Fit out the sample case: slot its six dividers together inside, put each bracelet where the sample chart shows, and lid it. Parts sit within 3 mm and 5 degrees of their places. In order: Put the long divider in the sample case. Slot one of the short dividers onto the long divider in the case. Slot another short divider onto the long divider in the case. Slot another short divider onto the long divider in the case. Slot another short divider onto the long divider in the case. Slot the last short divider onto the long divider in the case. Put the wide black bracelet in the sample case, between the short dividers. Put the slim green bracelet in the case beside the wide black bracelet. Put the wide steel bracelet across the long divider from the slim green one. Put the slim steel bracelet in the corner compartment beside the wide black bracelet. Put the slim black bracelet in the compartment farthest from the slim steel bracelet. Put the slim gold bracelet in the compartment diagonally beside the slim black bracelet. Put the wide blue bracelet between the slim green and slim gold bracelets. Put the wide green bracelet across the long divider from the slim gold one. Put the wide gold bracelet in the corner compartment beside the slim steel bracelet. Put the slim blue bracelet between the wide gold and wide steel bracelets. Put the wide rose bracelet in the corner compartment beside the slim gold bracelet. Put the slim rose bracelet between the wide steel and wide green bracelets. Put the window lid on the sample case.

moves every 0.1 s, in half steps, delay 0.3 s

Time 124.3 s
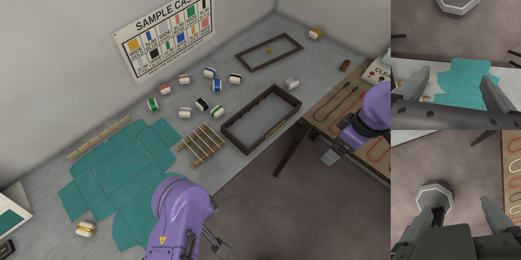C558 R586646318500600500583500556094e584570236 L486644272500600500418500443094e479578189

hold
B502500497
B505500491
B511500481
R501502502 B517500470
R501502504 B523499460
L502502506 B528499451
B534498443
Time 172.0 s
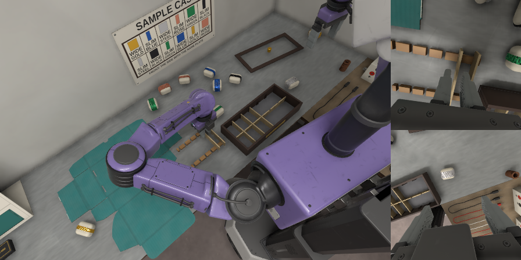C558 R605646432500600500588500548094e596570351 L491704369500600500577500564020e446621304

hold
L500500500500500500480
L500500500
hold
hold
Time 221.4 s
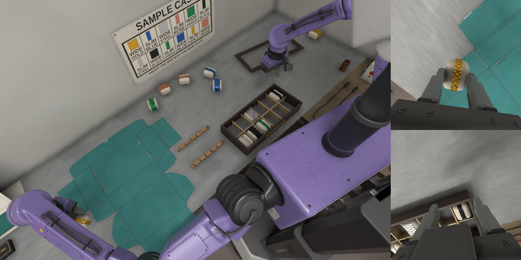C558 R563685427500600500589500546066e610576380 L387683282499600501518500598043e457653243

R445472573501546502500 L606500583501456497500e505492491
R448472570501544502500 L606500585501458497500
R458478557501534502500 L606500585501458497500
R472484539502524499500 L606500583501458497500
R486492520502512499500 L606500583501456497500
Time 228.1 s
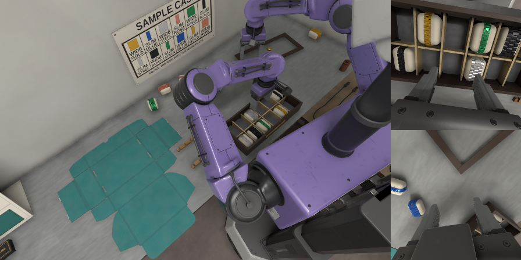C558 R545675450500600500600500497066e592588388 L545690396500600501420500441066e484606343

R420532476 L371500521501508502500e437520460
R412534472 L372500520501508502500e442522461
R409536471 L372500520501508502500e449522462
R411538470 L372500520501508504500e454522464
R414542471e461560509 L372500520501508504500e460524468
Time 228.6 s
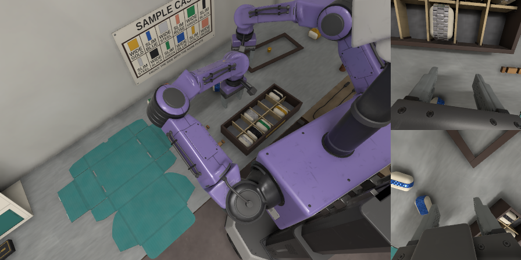C558 R532680446501600500600499497066e583595388 L515690401499600502416500446066e468610334

R421546475e470564516 L372500520501508502500e465524471
R432552479e478566520 L372500520501508502500e471528475
R452550487501500502500 L373500522501508502500
R471540492 L373498522501508504500
R489526498 L372500520503508503500
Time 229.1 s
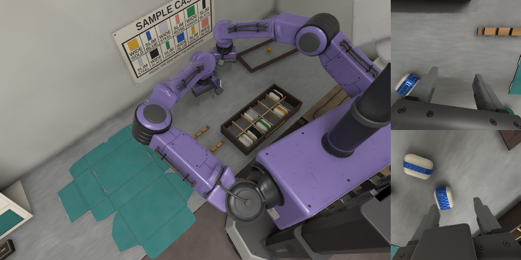C558 R513690439501600500600499497066e574609390 L486690405498600503412500452066e459616326

L372500520503508503500e489530498
L372500520503508501500e493534505
L373500522501508502500e502536516
L375508521501508502500
L381518521501508504500
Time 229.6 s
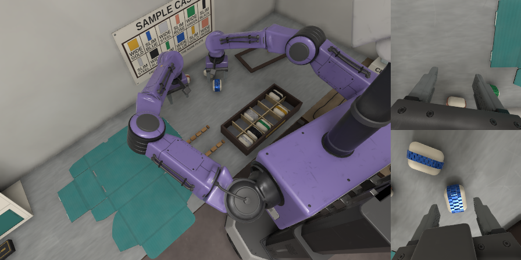C558 R508697438500600500600500497066e572615391 L457690410497600504409500458066e455622325

L403530516503506503500
L438534511503506503500
L471530507
hold
L499506503
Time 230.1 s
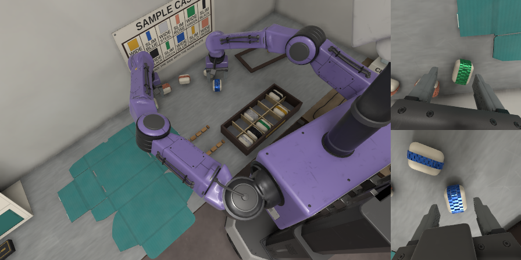C558 R507697438500600500600500497066e572615391 L431694413497600505407499463066e459631332

hold
hold
R500512500
R500522500
R500530500e503520512
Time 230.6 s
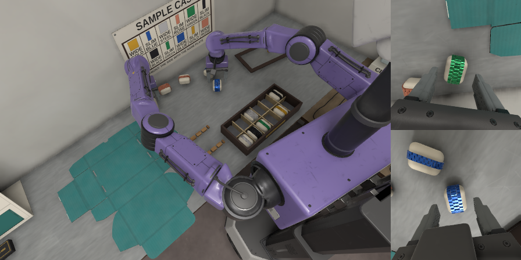C558 R508697438500600500600500497066e572615391 L429697414496600506407499464066e460632332

R501528502
R500522500
hold
hold
R502498499500500500464
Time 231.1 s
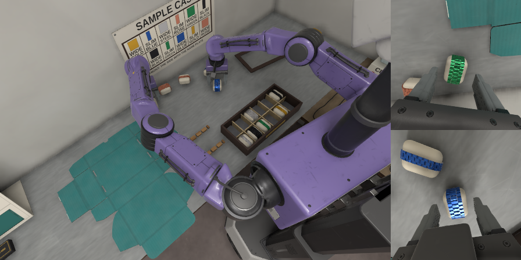C558 R508702438500600500600500497066e572618392 L429697414496600506407499464066e459632332

hold
hold
R500500500
R500498500
R500486500
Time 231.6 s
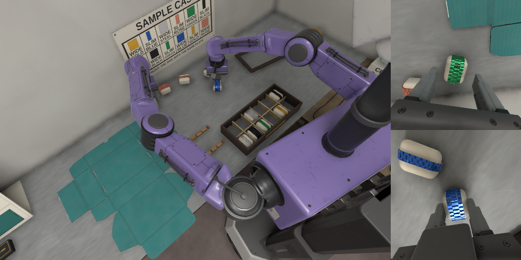C558 R508702438500600500600500497043e572618393 L429697414496600506407499464066e460632332

R500466500
R500432500
R504406494500498500500
R525402475498494501500
R549418451498488501500
R573446429500480500500 L502498499
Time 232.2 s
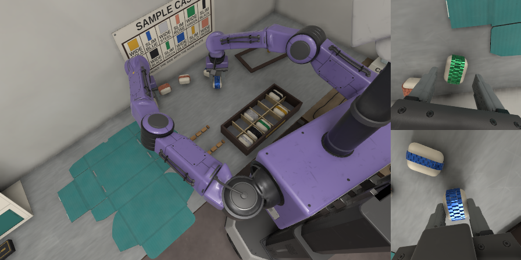C558 R508695438500600500600500497043e573615392 L429697414496600506407499464066e460632332

R585470415499472498500e575392466
R592488410499468498500
R591496409497466499500
R591500409497466499500
R591500409497464499500
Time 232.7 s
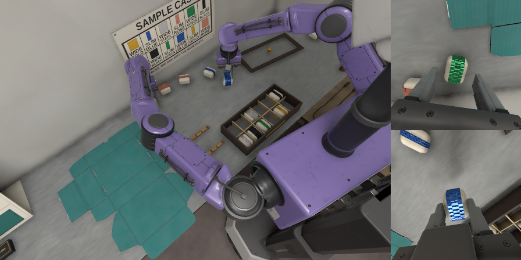C558 R520681426499600501599501511043e584592386 L429697414496600506407499464066e460632332

R591500409499464498500
R591500409499464498500
R591500409499466498500e579464467
R592502410499466498500
R589508414499466498500
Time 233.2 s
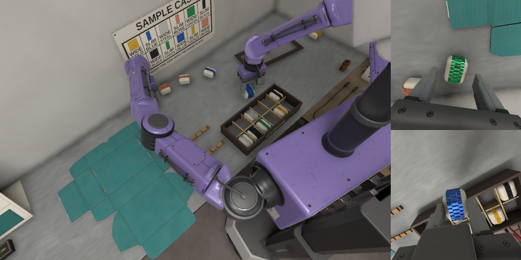C558 R541681406499600501593501537043e601577378 L429697414496600506407499464066e460632332

R582514419497468499500
R561520437497474499500
R539524461499482498500
R517520483
hold
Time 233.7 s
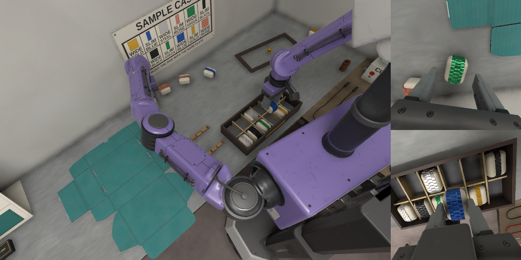C558 R560682386499600500581501559043e618570370 L429697414496600506407499464066e460632332

hold
R502498499
hold
R502502499
R500516500
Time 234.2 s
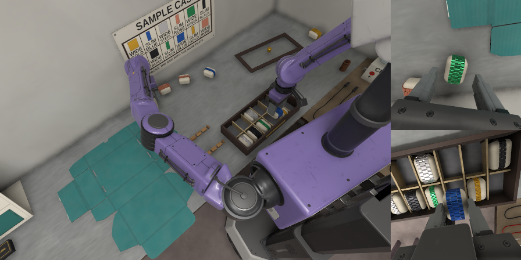C558 R563685383500600500577500564043e619569369 L429697414496600506407499464066e459632332

R502532499
R502550499
R500558500
R500552500
R500538500
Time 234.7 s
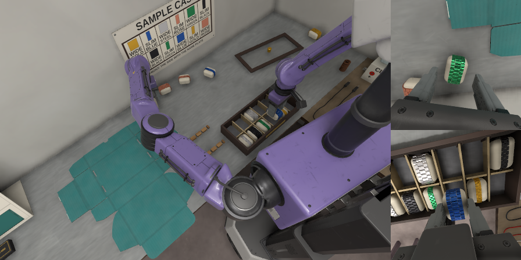C558 R564689383500600500577500564043e617570370 L429697414496600506407499464066e459632332

R502520499
hold
hold
hold
hold
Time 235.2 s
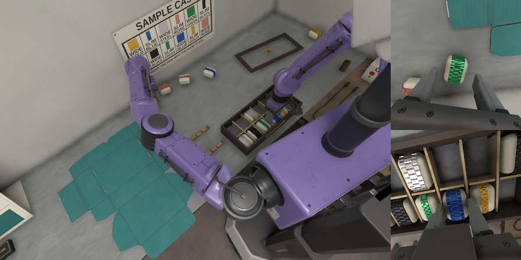C558 R564699383500600500577500564043e607572373 L429697414496600506407499464066e459632332

L500512500
L499522503500502500500
L500530504
L500528504
L501520502501502502500
L500510500
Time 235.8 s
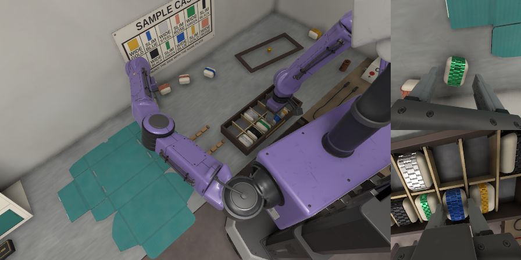C558 R564699383500600500577500564043e607572373 L429699414496600506406499465066e460633333

R499498498
R499500498500500500510 L500498500500500500464
R500500500498500501504
hold
hold
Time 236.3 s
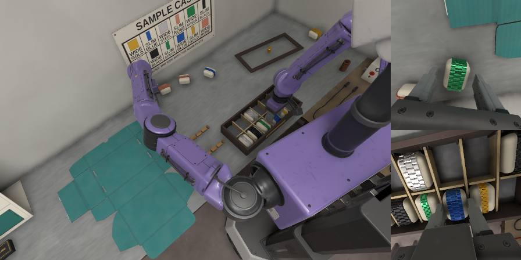C558 R564698383500600500577500564054e607572373 L429702414496600506406498466051e460635334

R500498500 L501498502
R500484500 L500484500
R503470501e533492496 L500462500
R517454515e559488496 L504426499
R535448529500502500519e578490495 L514400499
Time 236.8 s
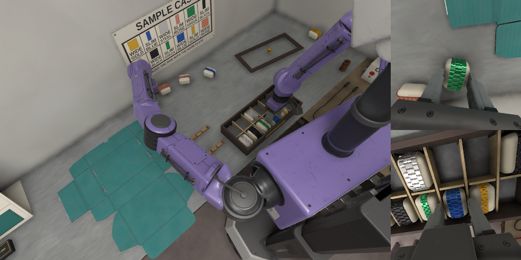C558 R564698383500600499577501564047e608572373 L429702415496600506406498466043e461635334

R558450550500504500500e592494494 L546398497500498500500
R575458565500506500500e597500494 L583420493500496500500e483448468
R583464575499508498500e613516509 L612454490500492500500e482456466
R586468578499510498500e652554544 L623478491499492498500
R586472576501510497500e688604570 L625494490499490498500
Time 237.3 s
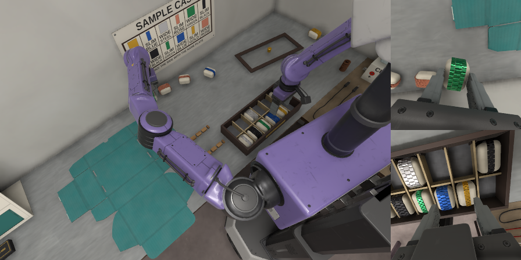C558 R570688389499600499578501563066e622570372 L433685414496600506406498465043e459627331

R584476577501510497500e701656576 L621500491499490498500
R584478577503510497500e683698562 L624500492499490498500
R584476579503510497500e648718539 L625500490499492498500
R585476581503510497500e607710516 L627500489499492498500
R587476580501510497500e565680501 L631502490499490498500
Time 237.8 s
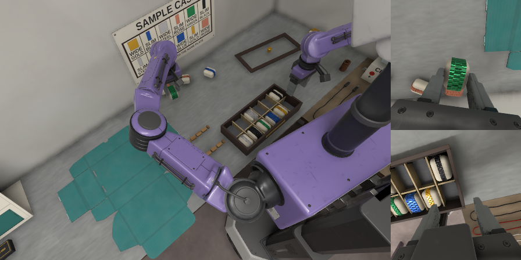C558 R591681408499600498582502557066e666596385 L463681413495600506409498458043e458617326

R576480569501508497500e536628492 L634500491499490498500
R558484550501506497500 L636500490499490498500
R536490531501504497500 L635500488500490500500
R518494512 L632500487500490500500e553476537
L633500489500490500500e558480538
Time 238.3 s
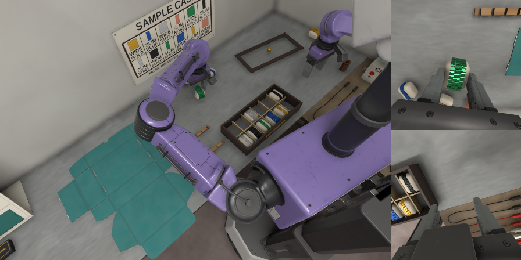C558 R607676423498600499586502552066e681630386 L489681411495600506412498452043e463612329

L634500491499490498500e562484538
L634498491499490498500e571482539
R500500500 L631498490500492500500e575482537
L633498489500492500500e580486535
L633500489502490499500e586490533
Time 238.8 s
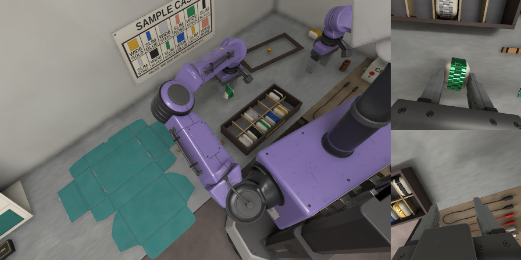C558 R610675426500600500586501550066e682635385 L522681408494600505417498444043e478605339

L631504490501490497500e587496530
L627508491501490497500e588502528
L609516492500492500500e580508524
L575522494500494500500
L540522497
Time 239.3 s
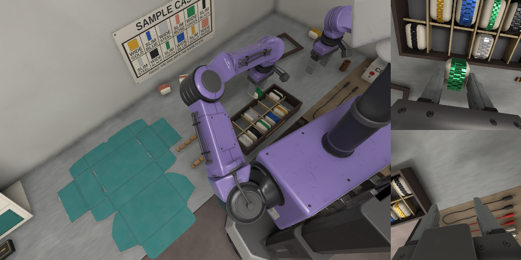C558 R610675426500600500586500550066e682635385 L552682406494600504421498438043e498603347

L513514499
hold
hold
hold
hold
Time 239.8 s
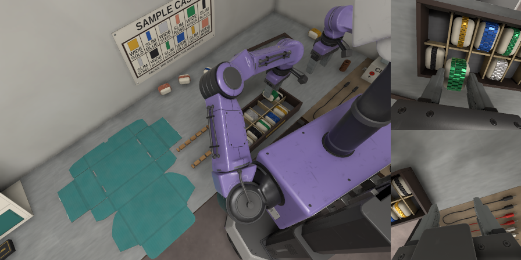C558 R610675426500600499586501550066e682635385 L563686406494600504423498436043e506605350

L500514500
L499532498
L501550497
L501558497e501528513
L500550500502500499500
L500536500
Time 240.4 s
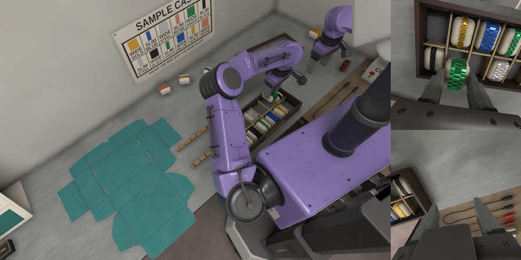C558 R610675426500600500586501550066e682635385 L563688405494600504423498436043e506606350

L500518500
L499508498
hold
hold
hold
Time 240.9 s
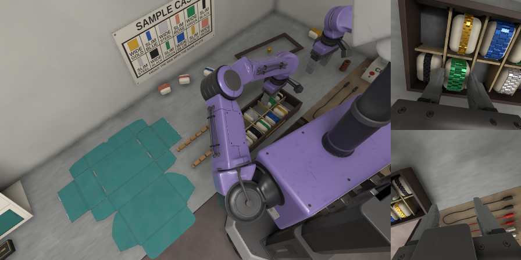C558 R610675426500600500586501550066e682635385 L563698405494600505423499436043e507611352

L500500500500500500510
L500500500500500500504
L500494500
L500486500
L500468500
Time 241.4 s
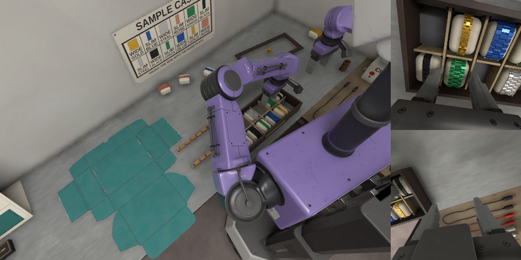C558 R610675426500600500586501550066e682635385 L563698405494600505423499436047e507611352

L500450500
L500434500e495474487
L500428500e495474487
L500434500e495476487
L500450500
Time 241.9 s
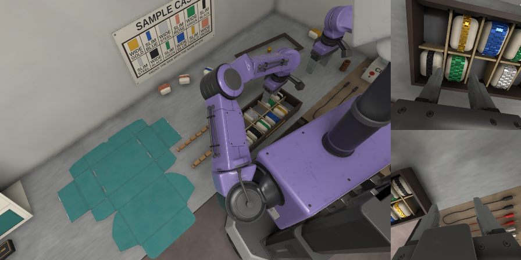C558 R610675426500600500586501550066e682635385 L563690405494600505423499436047e506607351

L499470498
L499486498
hold
hold
hold
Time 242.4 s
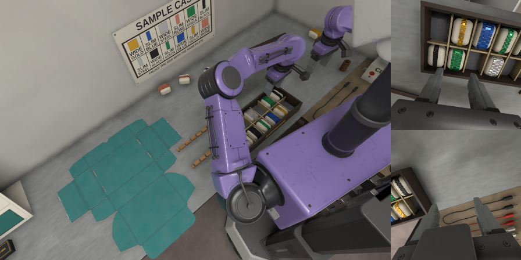C558 R610675426500600500586501550066e682635385 L563680405494600505423499436047e506603348

B504500503
L500500500 B517500512
B533501524
B546501534
R491504510 B550502537
L494502502 B546501533
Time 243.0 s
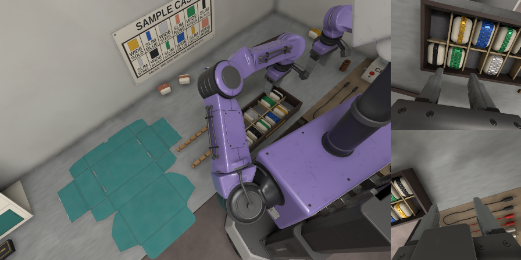C558 R608674427499600500586501551066e680635388 L561679406494600505424499435047e504603350

R500498496 B533501524
L505496491 B516500510
R508496493
hold
L504498499
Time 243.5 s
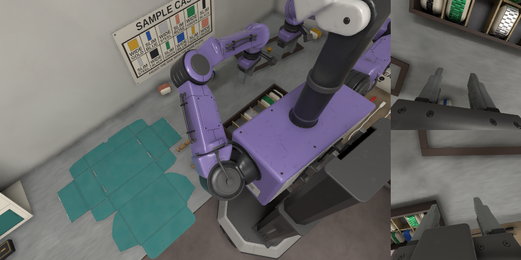C558 R581675450500600499580500561066e658634418 L536680424494600503431499427047e487603360

hold
hold
hold
hold
hold
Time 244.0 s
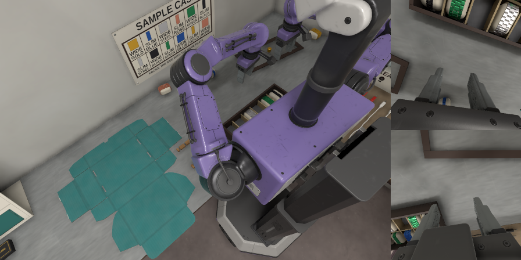C558 R581675450500600499579501561066e657635419 L536680424494600504432499427047e487603360

hold
hold
R511502511500500500486 L485498495500506500519
R524504523 L470498488500512500500
R544510547502500499500e509542490 L441496480498524501500
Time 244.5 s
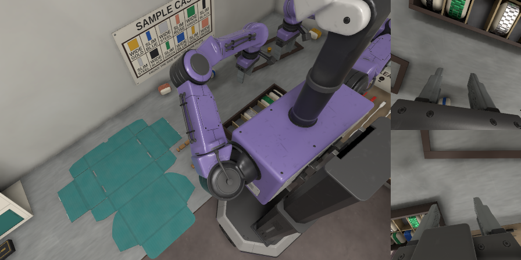C558 R581675450500600499579501561066e657635419 L536680424494600504432499427047e487603360

R561516568e511538485 L416496473497534499500e417502468
R576520584504500499500e514528482 L397496467497542499500e402506457
R584520589e512518482 L391496463497544499500e399512449
R587518591504500499500 L390494461496546501500e405514445
R588518592504500499500 L390494461496546501500e410518441
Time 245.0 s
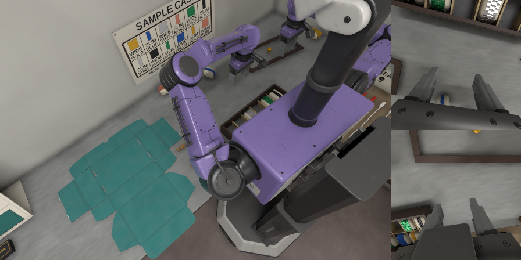C558 R589677460499600500579500561052e659643417 L525679420495600504421498439066e473603355

R586520593 L389496464496546501500e416522438
R586520593505500496500 L389496464496546500500e421526434
R586520593 L389496462496546500500e428528431
R586518593506500498500 L389494462496546500500e436530430
R586518593506500498500 L389494462496544501500e443532430
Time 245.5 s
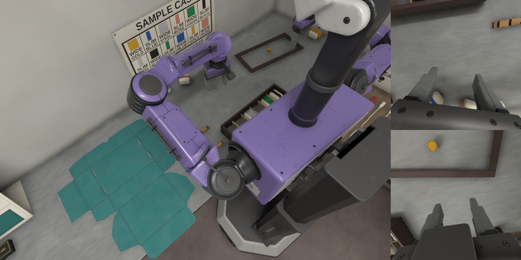C558 R607681478499600501579500561052e660644415 L503678413496600505405498467066e456606344

R586518593 L389494462496544501500e449532430
R586522593506500498500 L389496462496544501500e456532431
R585524591 L389496462496546500500e461534434
R582532588506500498500 L389496462496546500500
R572540579506500498500 L389496462496546500500
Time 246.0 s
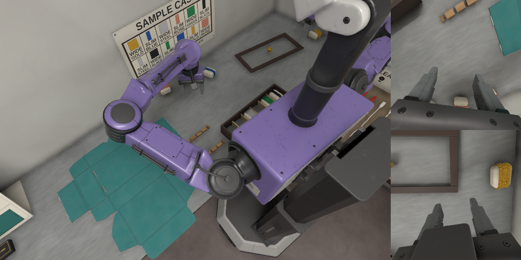C558 R626686499501600503579498561052e657636420 L478677404498600503400498503066e441613328

R549542558507500497500 L389494464496546501500
R527538537 L391494463496546501500e482528449
R511524517 L393494462498544501500
R503510507 L398496465498540501500
L418496472498532501500
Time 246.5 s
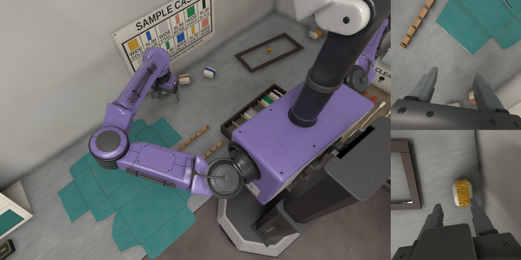C558 R643695517502600505579495561052e641628432 L450676395500600501409499541066e434620311

L443498481498524501500
L470498490
hold
hold
hold
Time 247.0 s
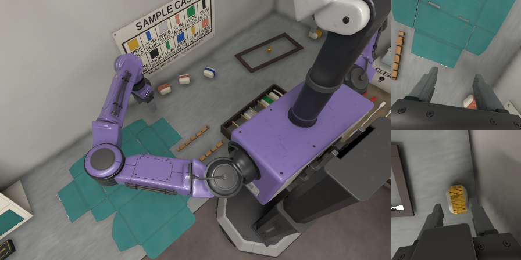C558 R644697519502600507579494561052e641628432 L432675388500600500423500564066e432624304

R502502499
R503508501501502502500
R505516502501504502500
R504520505500504500506
R503524503
R501524504500500500500
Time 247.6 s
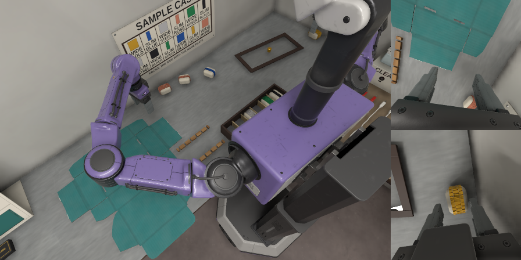C558 R644698519502600507579494560052e641628432 L431675388500600500424500565066e432624304

hold
R500506500
hold
R500500500500500500472
hold
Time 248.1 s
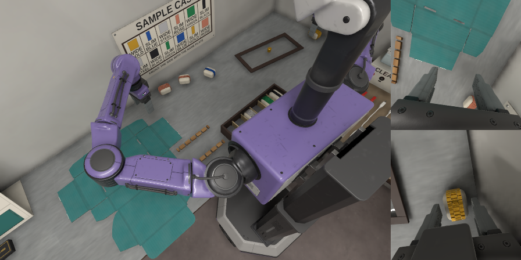C558 R645703520502600507580495559058e638630434 L431675388500600500424500565066e432624304

hold
hold
R499498498
R499484498
R499462498
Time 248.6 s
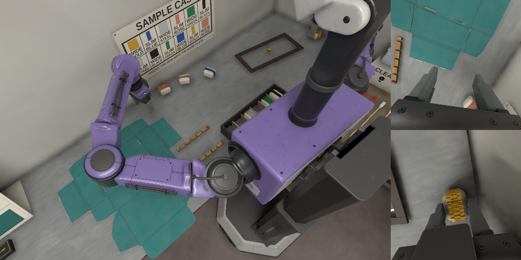C558 R645703520502600507580495559044e638630434 L431675388500600500424500565066e432624304

R497426499
R492400490
R468400467
R442422439e573496446
R419454418e580528441
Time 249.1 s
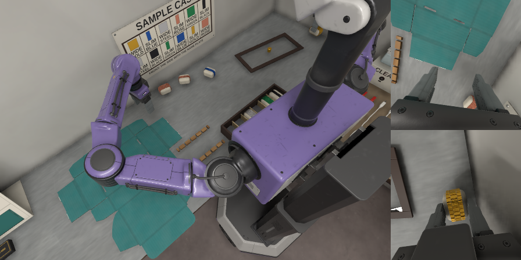C558 R644692519502600507580495559043e641626432 L431675388500600500424500565066e432624304

R407478410498498501500e568562450
R400494408e549572461
R401498406e533570470
R403500405e524554478
R402498403498498501500
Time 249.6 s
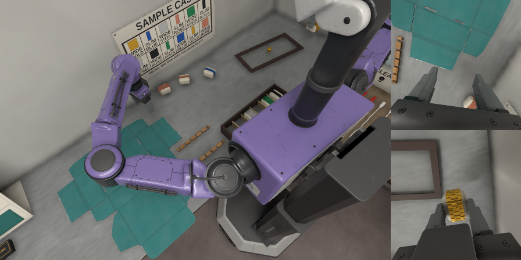C558 R630681505502600508580494560043e654630422 L431675388500600500424500565066e432624304

R402500403
R402500403
R403500405
R401500406498498501500
R401500406
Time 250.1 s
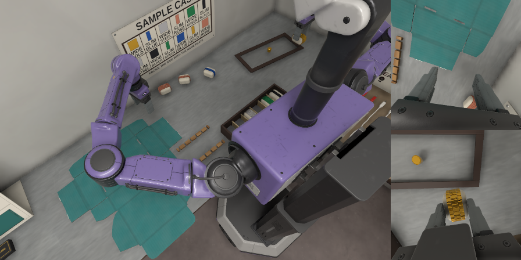C558 R605681482502600508580494560043e660642416 L431675388500600500424500565066e432624304

R402502403
R402500403
R402500403498498501500
R402500403
R402500403
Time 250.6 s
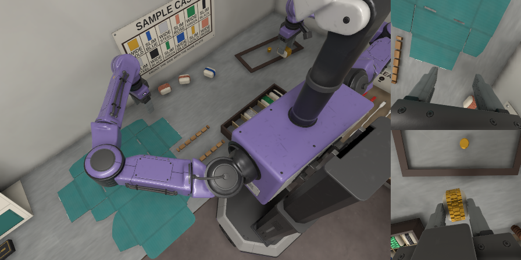C558 R584681461502600508579494561043e657636419 L431675388500600500424500565066e432624304

R402500403
R402500403499498503500
R404500402
R407500399
R412500395498498501500e391428517
